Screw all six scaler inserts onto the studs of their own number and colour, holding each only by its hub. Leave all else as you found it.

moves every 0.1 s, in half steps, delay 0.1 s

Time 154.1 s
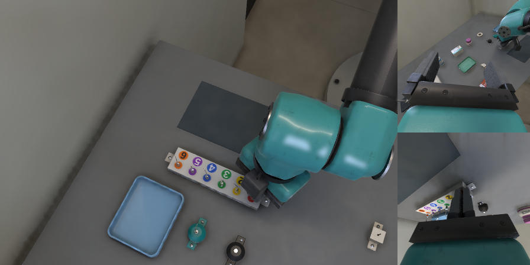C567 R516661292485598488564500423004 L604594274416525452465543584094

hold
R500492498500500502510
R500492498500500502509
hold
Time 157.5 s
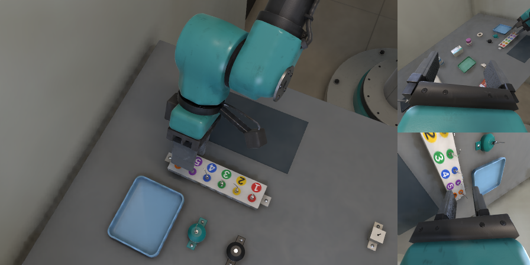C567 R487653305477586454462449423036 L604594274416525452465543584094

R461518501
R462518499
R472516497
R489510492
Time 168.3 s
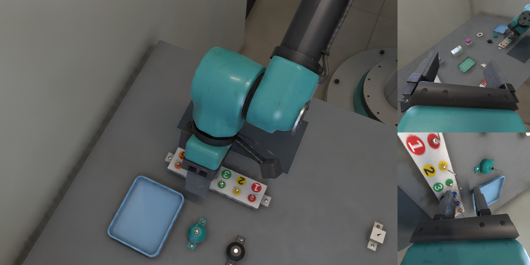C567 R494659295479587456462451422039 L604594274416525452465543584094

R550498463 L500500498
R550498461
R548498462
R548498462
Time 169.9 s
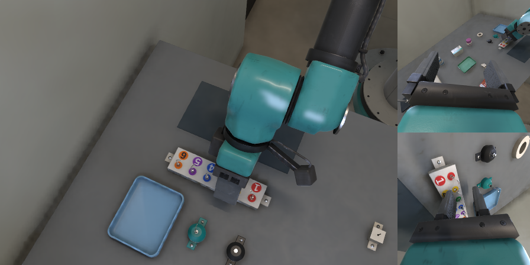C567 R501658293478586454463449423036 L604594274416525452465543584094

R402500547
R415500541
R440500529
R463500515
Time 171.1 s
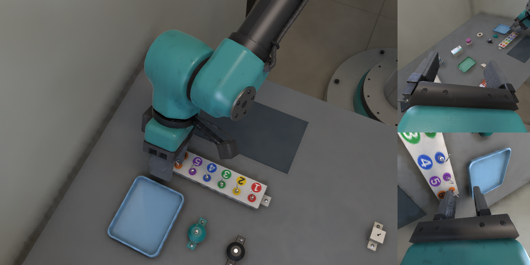C567 R477658303479587455463451421039 L604594274416525452465543584094

hold
L500500500
hold
L500500500
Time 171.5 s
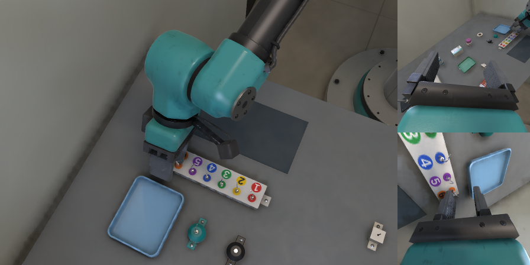C567 R477658303479587455464451421039 L604594274416525452465543584094

R505502485
R523502476
R541502467
R550500463
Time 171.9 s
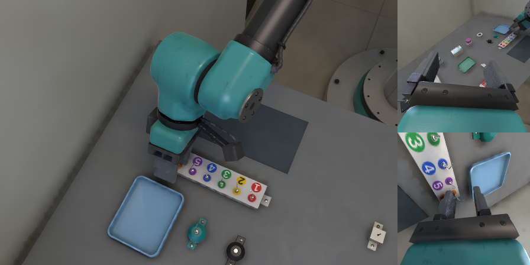C567 R481659301479587455463451421039 L604594274416525452465543584094

R550498461494502501507
R552498461496500501500
R550498461
R556502460
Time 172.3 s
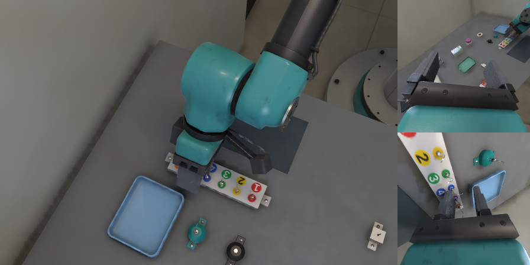C567 R490659296478587456463451422039 L604594274416525452465543584094

R554500459
R550500461
R554500459
R550500463
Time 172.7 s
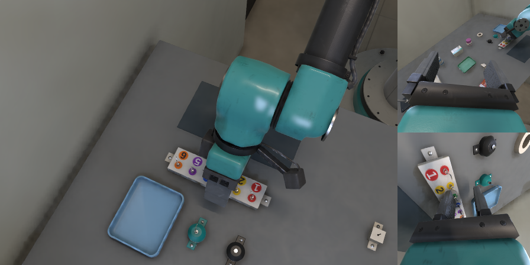C567 R501659291477587457463451421039 L604594274416525452465543584094

R557500458
R552498461
R549500464
R537500474
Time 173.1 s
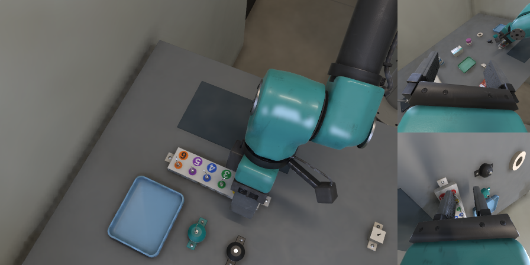C567 R511659286477587456463451421039 L604594274416525452465543584094

R529500485492498499500
R516500499
R509500508
R489500516 L500500500
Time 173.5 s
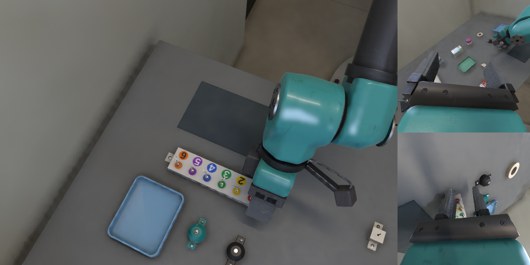C567 R516658284478586453463449422036 L604594274416525452465543584094

R466498520
R435500531 L502500500500498500500
R415500541 L500500500
R402500547 L500500500500500500500
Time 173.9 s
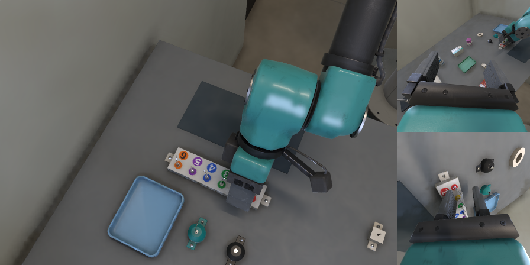C567 R506658290478586453463448423036 L604594274416525452465543583094

R398500546502502500500
R402500547 L500500500
R417500541500500500500
R437500531
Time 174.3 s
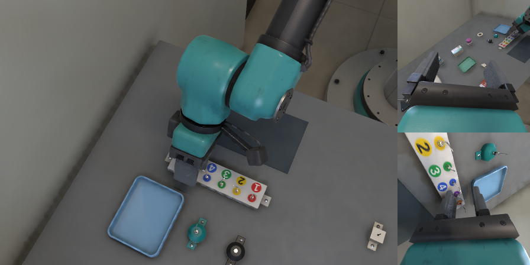C567 R485658301478586454463449423036 L604594274416525452465543583094

R463502515
R482500499
R492502486
R497502483
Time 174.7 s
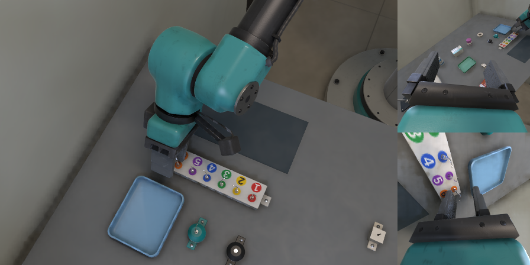C567 R478658303478586454463449423036 L604594274416525452465543583094

R497502483
hold
R498502487
L500500500
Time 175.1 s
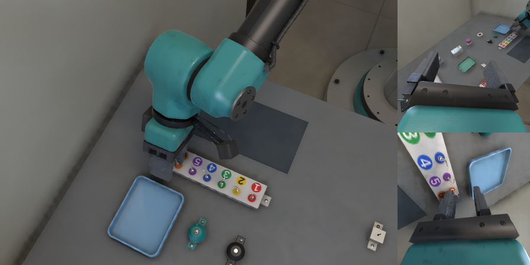C567 R477659303479587455463451421039 L604594274416525452465543583094

hold
R503502484
R521500475
R541500467
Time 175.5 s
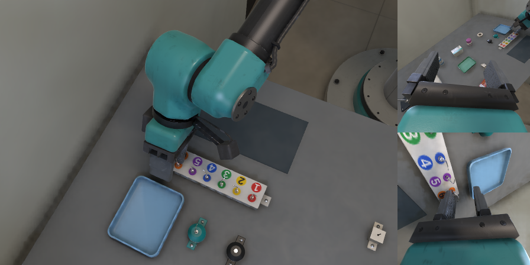C567 R478659302479587455463451421039 L604594274416525452465543583094

R550500463 L500500498
R552500461493500503507
R552500461
R554500459494500499500
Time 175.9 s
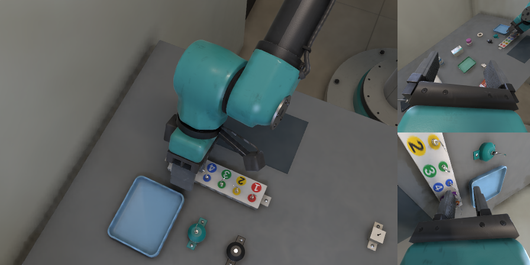C567 R488658298478587456463450421039 L604594274416525452465543583094

R552502461
R554502459
R554502459
R554502459 L500502498
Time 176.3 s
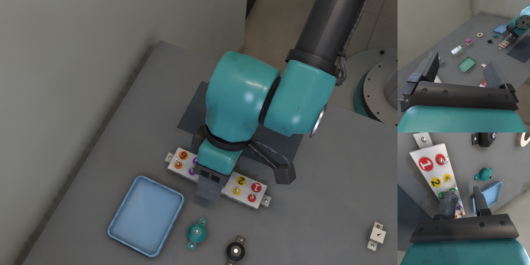C567 R498658292478587456463451421039 L604594274416525452465543583094

R550500463
R554502459
R550502463
R545502466 L500500498
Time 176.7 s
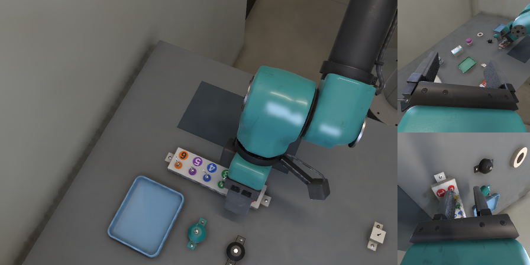C567 R509658287478587456462451421039 L604594274416525452465543583094

R537500474
R525500488 L500500500
R519498497
R509500508
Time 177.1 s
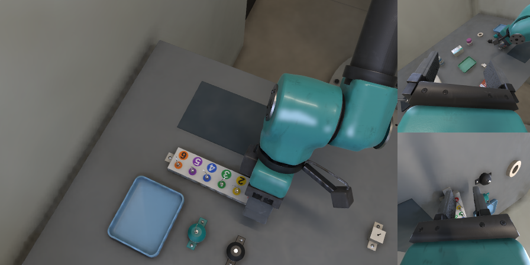C567 R516658284478586455463450422037 L604594274416525452465543583094

R489500516 L500500500
R465502522
R437500531
R415500539
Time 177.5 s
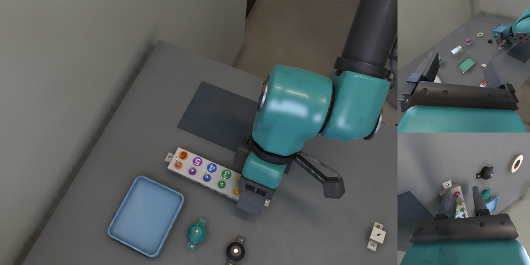C567 R511658288478586454463449423036 L604594274416525452465543583094

R400500546
R397500548 L500500500
R402498547
R417500539
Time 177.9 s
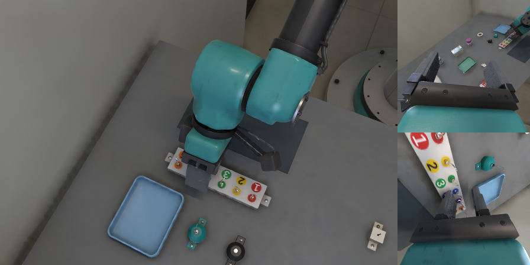C567 R489658299478586454463449423036 L604594274416525452465543583094

R440500529
R463502515
R482500501
R494502489
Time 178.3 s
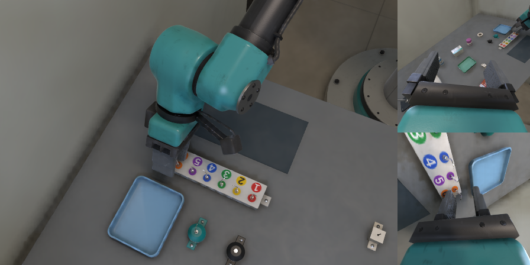C567 R478658304478586454463449422036 L604594274416525452465543583094

R497500483
R497504483
hold
hold
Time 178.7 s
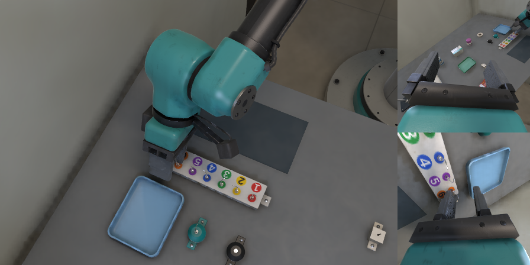C567 R477658303479587455463450422039 L604594274416525452465543583094

R498504487 L500500500
hold
hold
R500504492495502503500
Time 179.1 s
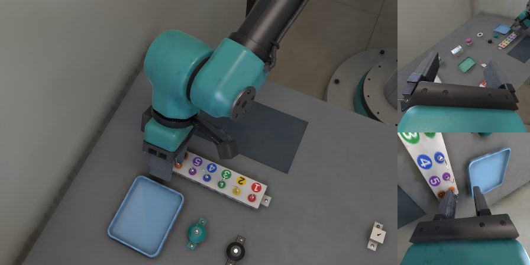C567 R477658303479587455463451421039 L604594274416525452465543583094

R501502494
R504498501
R507492505
R510480512 L500500498
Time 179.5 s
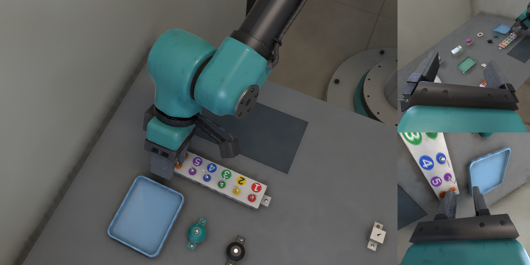C567 R478658303478586454463449422036 L604594274416525452465543583094

R509468518
R510456522
R513450529500500500540
R519442542500500500540
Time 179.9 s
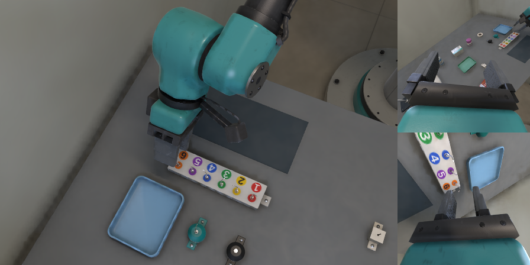C567 R480650307478586454463448423037 L604594274416525452465543583094

R526442556500500500540
R532438569500500500540
R535440574500498498535
R534444569 L500500502
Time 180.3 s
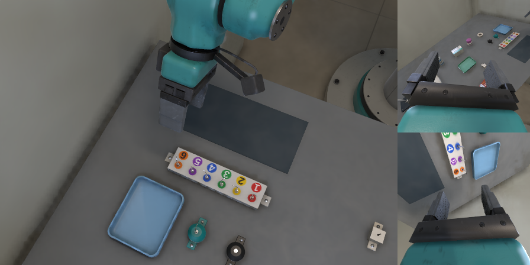C567 R486637320477585453463448423072 L604594274416525452465543583094

R529454560
R521468542
R512480525
R506490511
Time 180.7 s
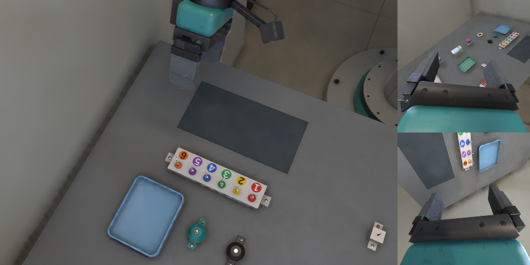C567 R492628331478586453463448423094 L604594274416525452465543583094

hold
hold
hold
hold
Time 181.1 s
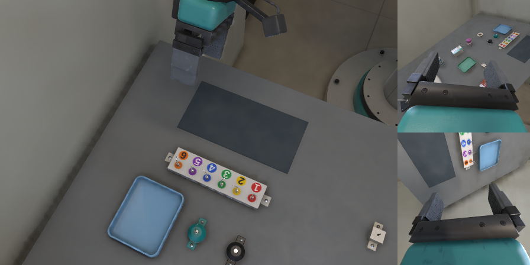C567 R492627332478586453463449422094 L604594274416525452465543583094

hold
hold
hold
hold
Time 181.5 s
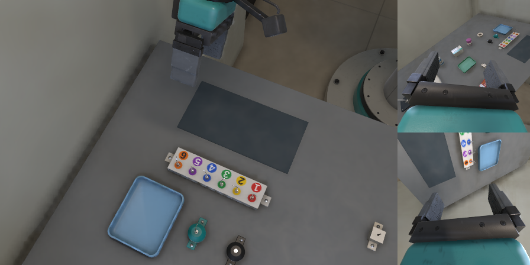C567 R492627332478586453463449422094 L604594274416525452465543583094

done
